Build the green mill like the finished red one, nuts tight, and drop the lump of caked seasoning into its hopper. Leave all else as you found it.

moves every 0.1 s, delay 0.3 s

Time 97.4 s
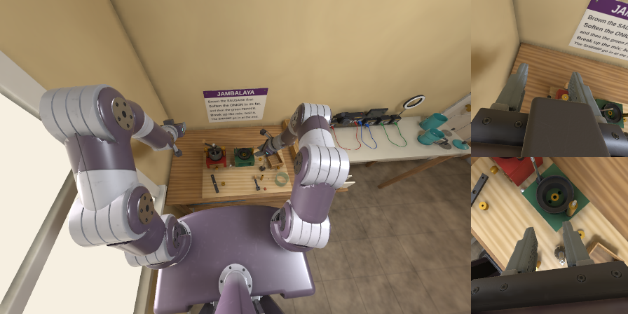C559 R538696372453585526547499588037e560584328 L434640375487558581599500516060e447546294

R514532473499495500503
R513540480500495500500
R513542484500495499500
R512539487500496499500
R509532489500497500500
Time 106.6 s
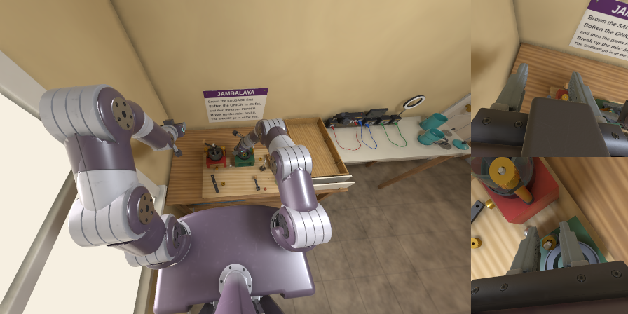C559 R503714391454587519537499593029e536608339 L434640375487558581599500516060e447546293

R521464492500496501500
R532471488500494502503
R540481485500493502500
R546490483500493502500
R548496483500492502500
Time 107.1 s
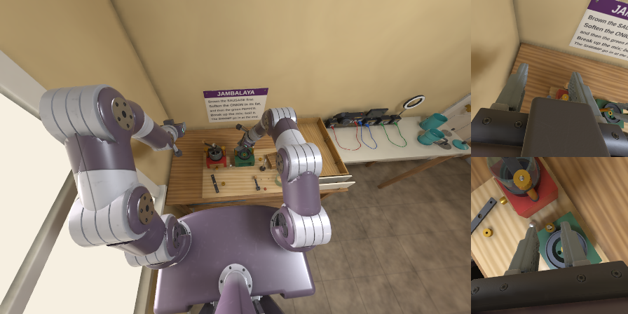C559 R511698388452586517531499595035e542593337 L434640375487558581599500516060e448546294

R549499482500492502504
R549499482500493502500
R548500481499493502500
R546502482499492502500
R541508484500492502500
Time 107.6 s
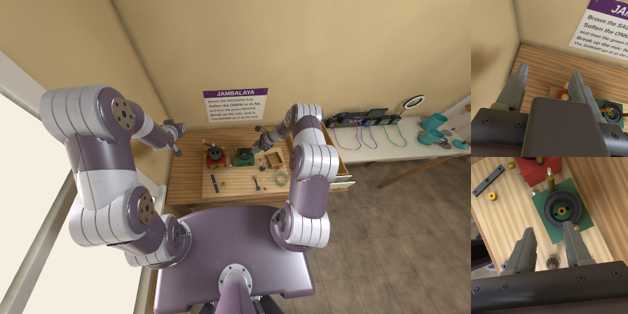C559 R536695380447584511519499598039e560590335 L434640375487558581599500516060e447546293

R533518487500492501500
R520528491500493501500
R509535495500494501500
R503532497500495501500
R500524498500496501500
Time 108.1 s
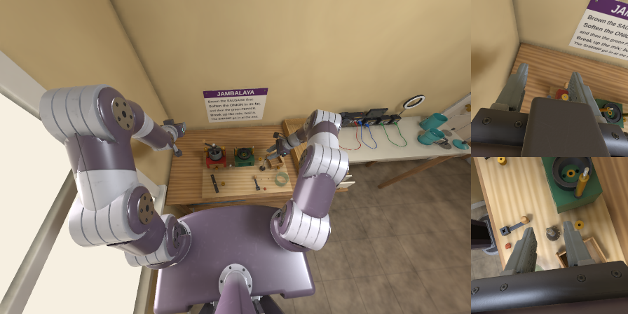C559 R554703373443582503505500600039e573599334 L434640375487558581599500516060e447546294

R499513498
R499505498
hold
R500499499
hold
